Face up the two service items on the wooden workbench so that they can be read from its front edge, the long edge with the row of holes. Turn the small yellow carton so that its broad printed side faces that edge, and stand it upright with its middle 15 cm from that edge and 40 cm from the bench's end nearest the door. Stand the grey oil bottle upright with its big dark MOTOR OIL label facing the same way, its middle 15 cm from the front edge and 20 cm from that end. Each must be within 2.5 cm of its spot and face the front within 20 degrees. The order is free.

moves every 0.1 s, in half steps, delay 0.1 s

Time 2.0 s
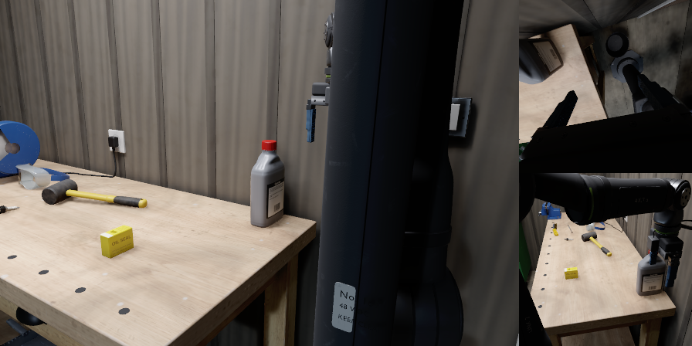C515 R546536450500600500586500448110

hold
R493502499500494500500
R482506500500486500500
R463510498500474500500
R445516495500460500500
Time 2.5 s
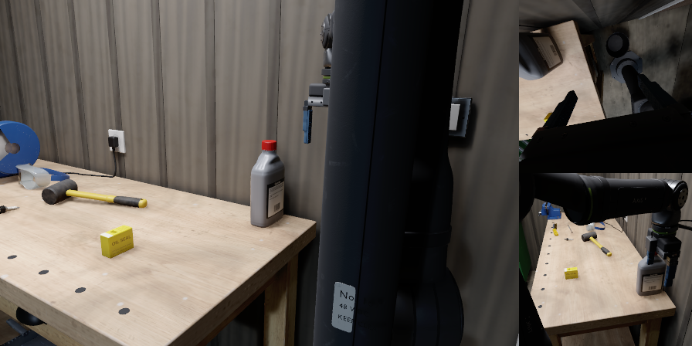C515 R542537450500600500590500457110

R428520493500448500500
R421524493500442500500
R417526493500438500500
R418524495500438500500
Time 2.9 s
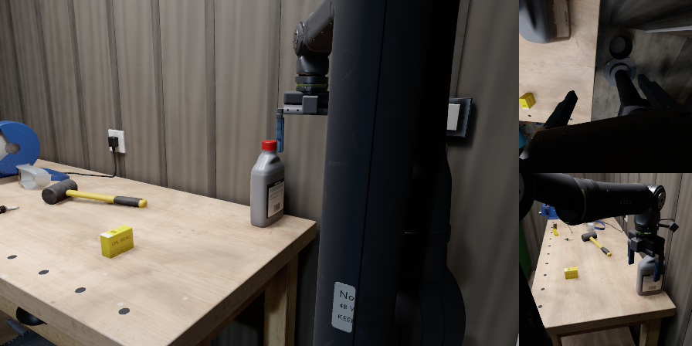C515 R526542449501600500600499496110

R417524493501438502500
R417526493499438503500
R416526491498438501500
R415524494500438500500
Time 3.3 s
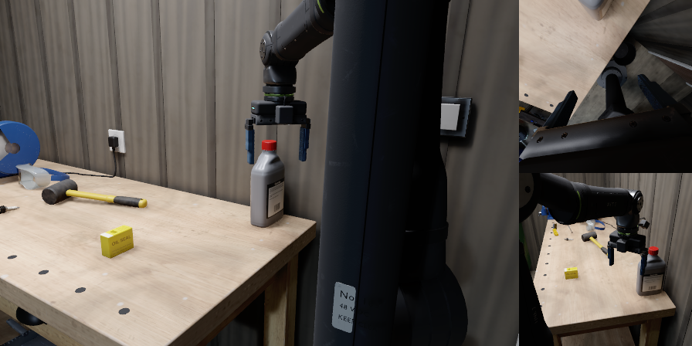C515 R509547447500600500592500540110

R417524493501438502500
R417524493501438502500
R417524493500440500500
R415524494500438500500
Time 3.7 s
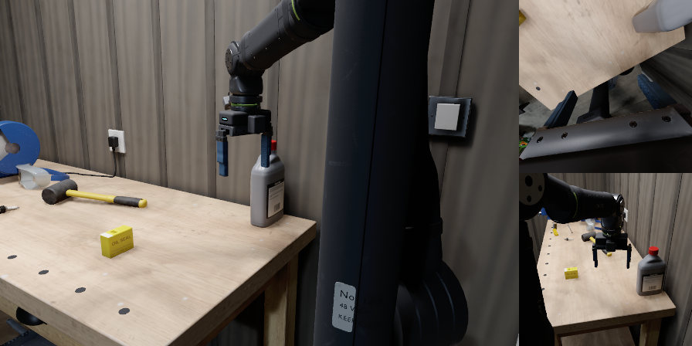C515 R494552446500600500569499572110

R418526495498440501500
R415526494499438503500
R417524493501438502500
R419522492501438502500
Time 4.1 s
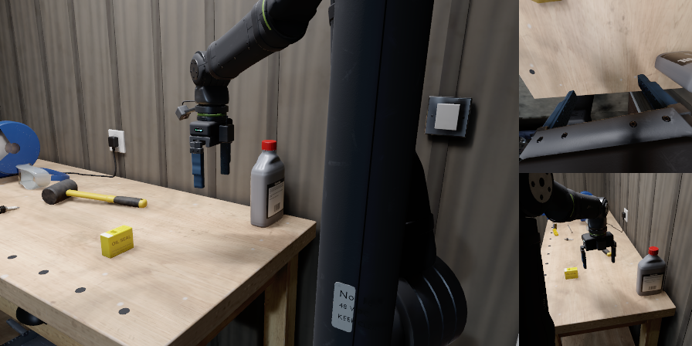C515 R474557445500600500526500597110

R417524493500438500500
R417524493500440500500
R417526493500440500500
R417526493501438502500
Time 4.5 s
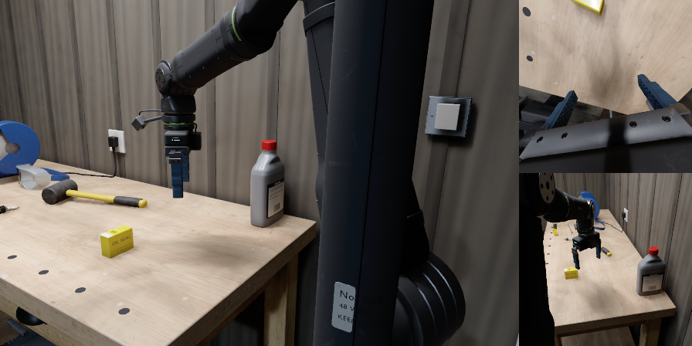C515 R457562443501600500481500598110

R417526493501438502500
R417524493500440500500
R417526493500440500500
R420528494498440501500
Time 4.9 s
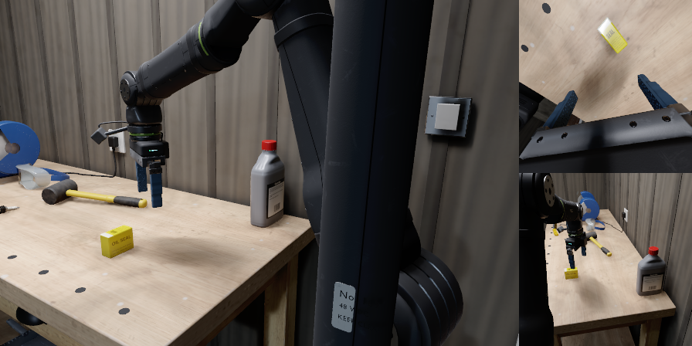C515 R439568442501600500441500581110

R424532494499444503500
R434534496501452502500
R454530496501466502500
R472530498500480500500
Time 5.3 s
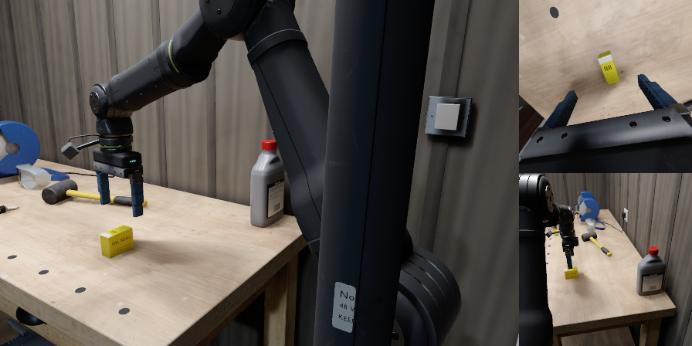C515 R426574441500600500417500556110

R487522500500490500500
hold
R500502500
hold
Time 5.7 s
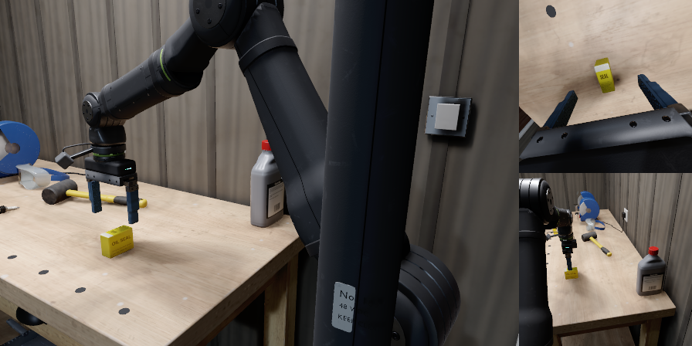C515 R424577441500600500414500552110

hold
R500506500
R500516500
R503534501
R503552501
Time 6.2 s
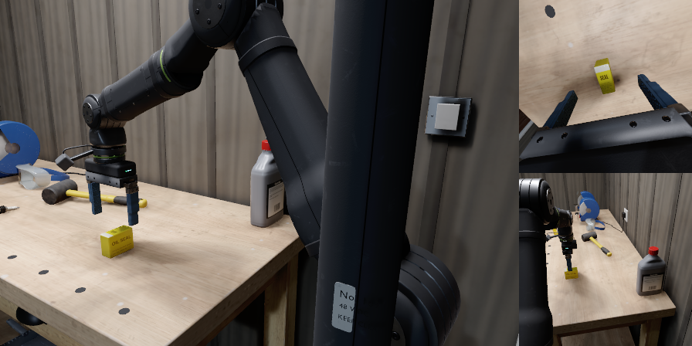C515 R424580441500600500414500552110

R501558502500502500500
R500556500
R500544500
R500528500
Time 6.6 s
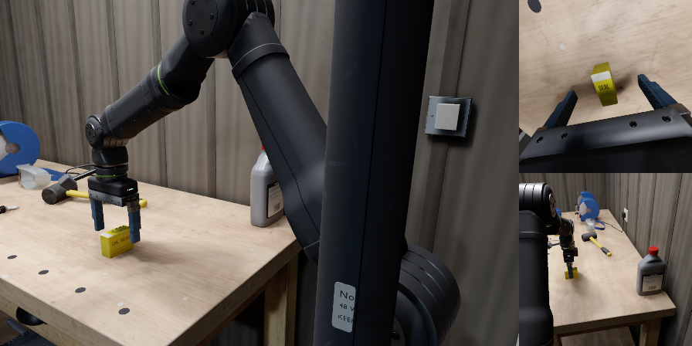C515 R424591441500600500415500553110

R502514499
hold
hold
R500500500500500500460
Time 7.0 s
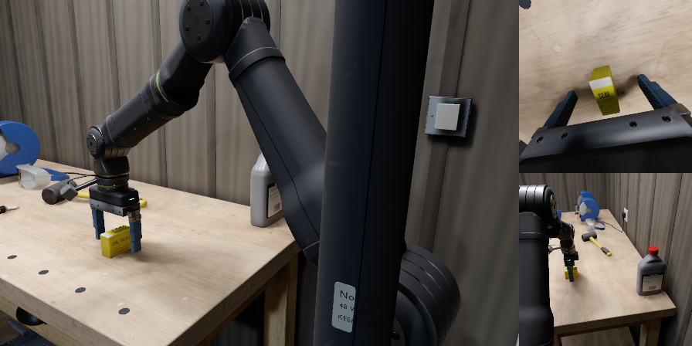C515 R425594441500600500415500553110

R500500500500500500460
R500500500500500500460
hold
R500500500500500500460
R500500500500500500460
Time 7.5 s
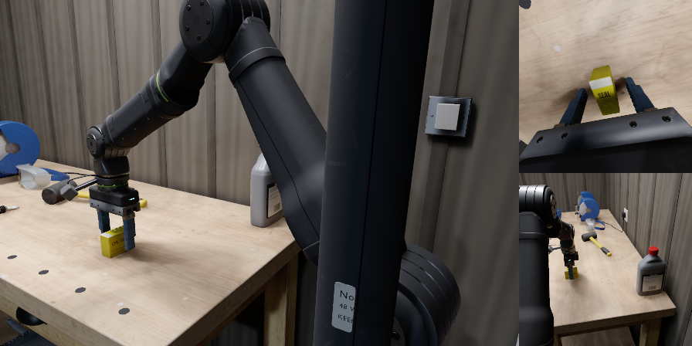C515 R425594441500600500415500553049

R500500500500500500460
R500500500500500500470
hold
R500496500
R500490500
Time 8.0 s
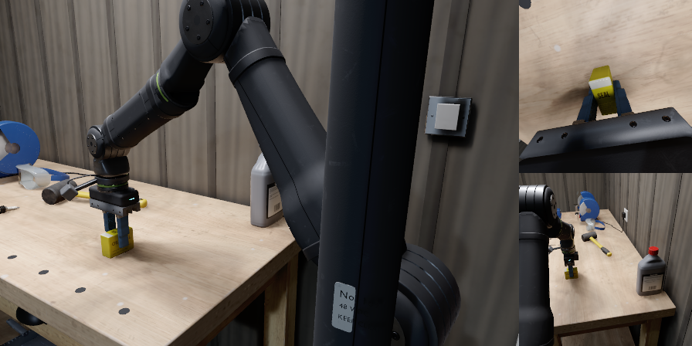C515 R425593441500600500415500553028

R498480501
R498470501
R500468500
R500474500
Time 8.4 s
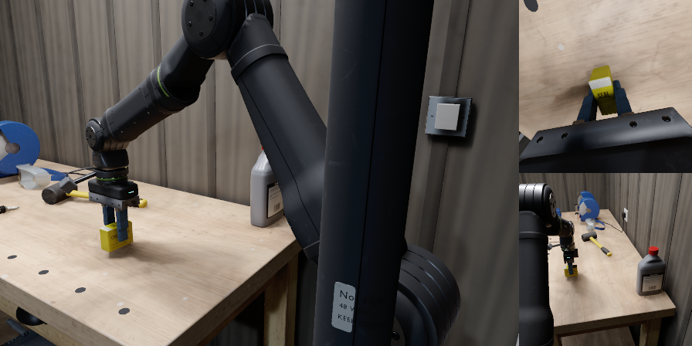C515 R424588441500600500415500553028

R500484500
hold
hold
R500500500500502500500
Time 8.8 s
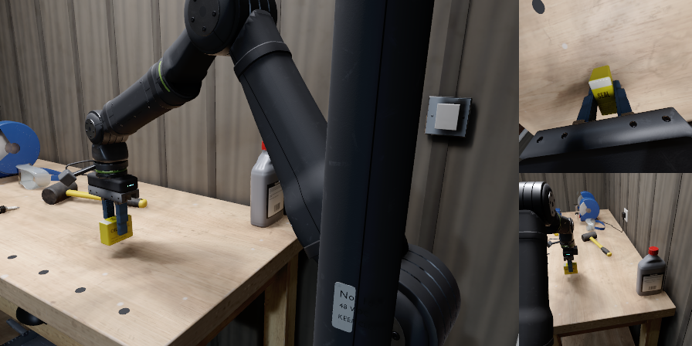C515 R424586441500600500415500553028

R498494501500506500500
R494490501500512500500
R485490501500524500500
R479492501500536500500
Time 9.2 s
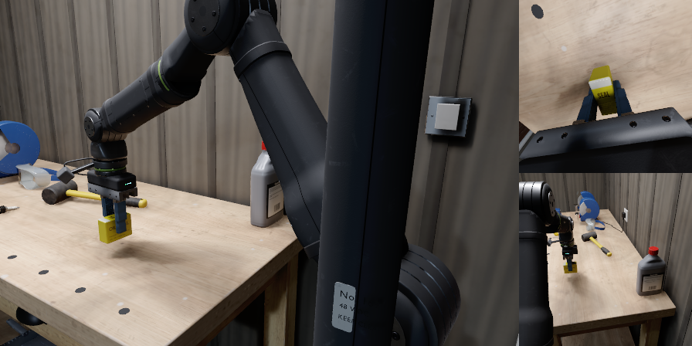C515 R423585441500600500420500561028

R472494502500548500500
R469494504500554500500
R466496503500558500500
R466498503500558500500
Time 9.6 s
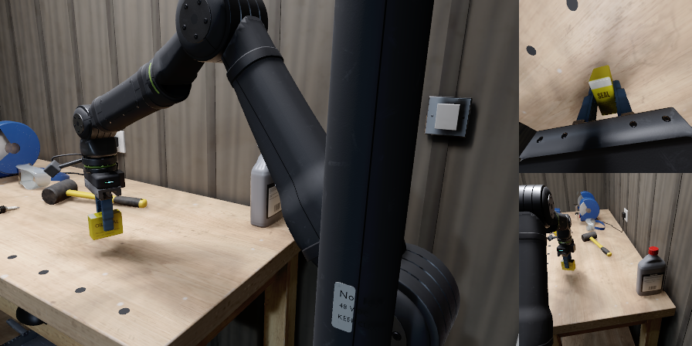C515 R417583442500600500448500585028

R465500501501558502500
R466500503501558502500
R468500502500558500500
R466500503500558500500
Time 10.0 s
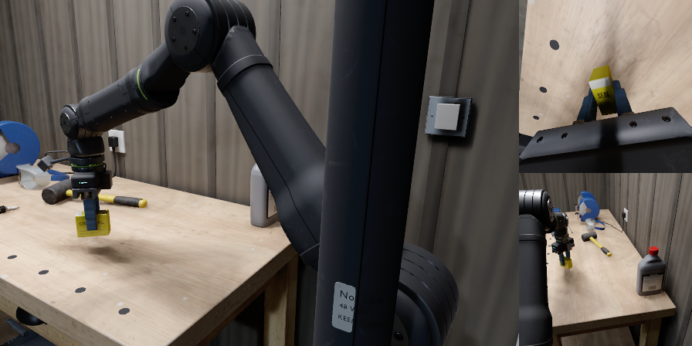C515 R410583443500600500487500599028

R466504503500558500500
R468506502500556500500
R471510500498552501500
R474512501501546502500
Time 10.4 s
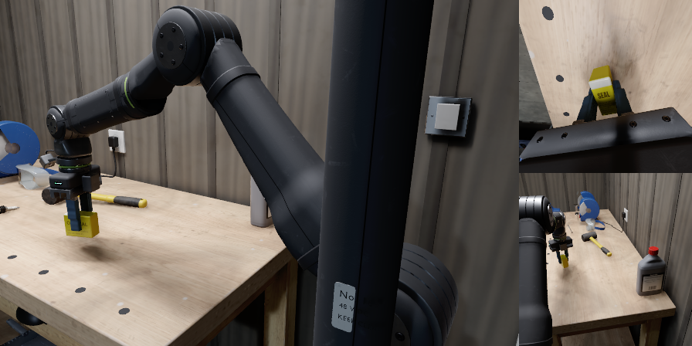C515 R404584443501600500523500597028

R477518502501540502500
R481522502500532500500
R487530502500522500500
R491534500500514500500
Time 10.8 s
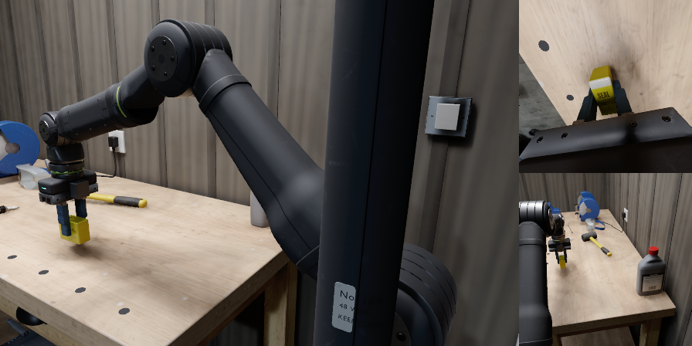C515 R399589444500600500549500587028

R496528500
R500520500
hold
R500502500
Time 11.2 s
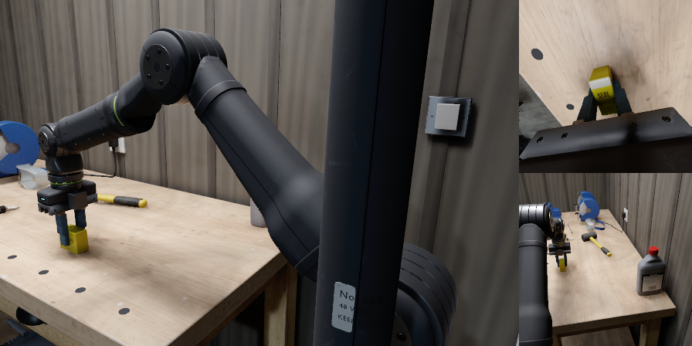C515 R399594443500600500552500586028

hold
hold
R500500500500500500528
hold
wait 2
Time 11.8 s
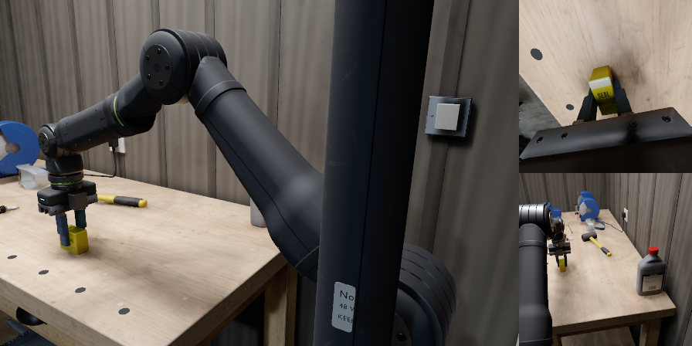C515 R399594443500600500552500586028

hold
hold
hold
hold
R500484500500500500540
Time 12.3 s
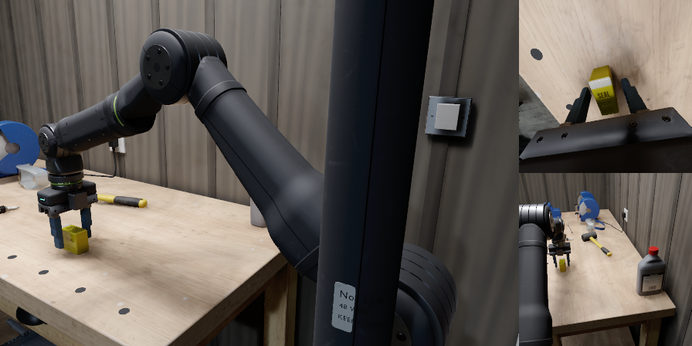C515 R399594443500600500552500586056

R500464500500502500540
R506434504500504500540
R519414507500506500540
R541400516501516502540
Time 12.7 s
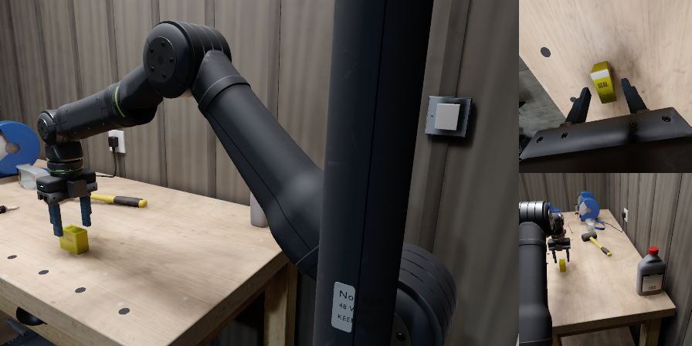C515 R400581444500600500554500584060

R560404524502524504540
R583416535504534503528
R597436540504540503500
R606450545504544503500
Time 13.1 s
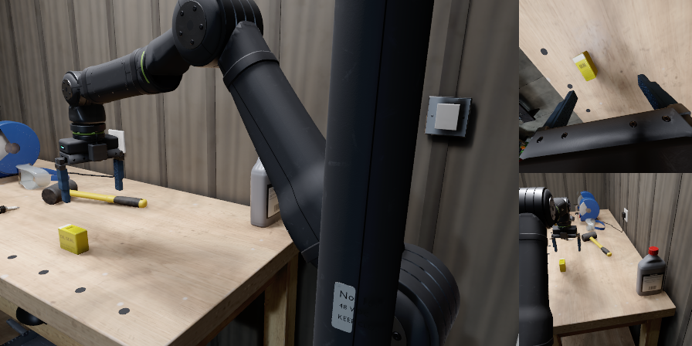C515 R416564451498600503572500570110

R607456544504544505500
R611460547506546504500
R611460547505544502500
R608462546504544500500
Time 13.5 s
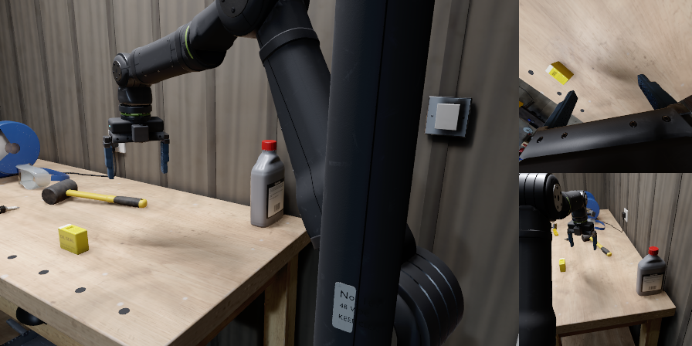C515 R439555460496600507590500543110

R610460545505544502500
R613458546505546502500
R611458547506544499500
R614460548506544499500
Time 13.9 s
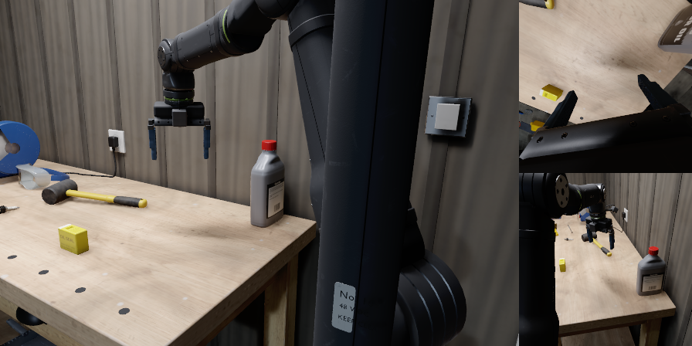C515 R462547469498599512599500513110

R614460548506546499500
R613460546506546499500
R613460546505546497500
R613460546505546497500
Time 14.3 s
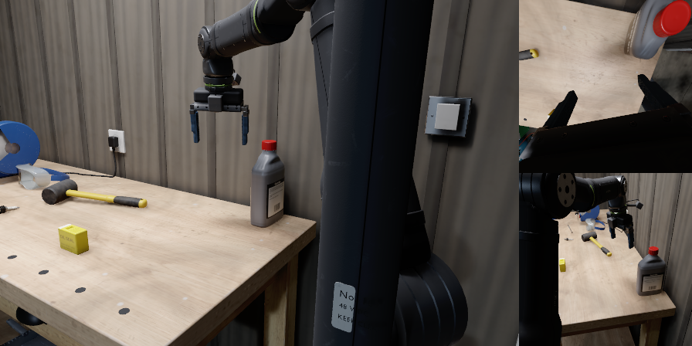C515 R486539479503599516598500480110

R608466546505544497500
R594476539505536497500
R578488534505530497500
R553502523503520496500
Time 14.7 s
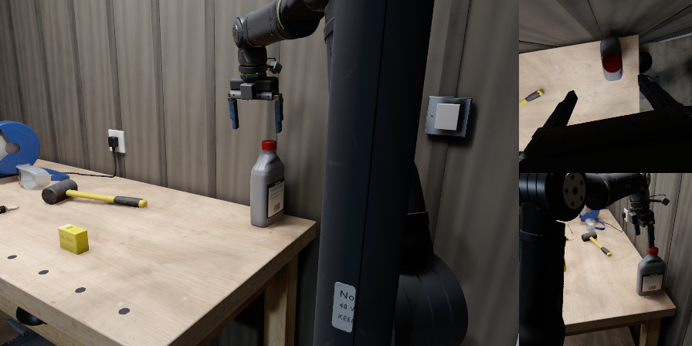C515 R504534486508598518590500457110

R529512515501510497500
R510512506
hold
hold
